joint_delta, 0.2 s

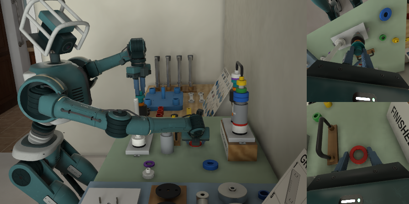R joints 76 15 -85 43 -53 63 -77, 619 -18 17, 1 74 -67, 100 -2 0, 55. L joints 106 26 -79 106 -71 102 -133, 376 59 227, 0 -1 -100, 60 80 0, 23. Torso joints 286. Base. Camera 577 -1297 596, -10 95 -29, 99 9 -5

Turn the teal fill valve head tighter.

R500500500500500500500499 L484497518499492515318491 B500500500
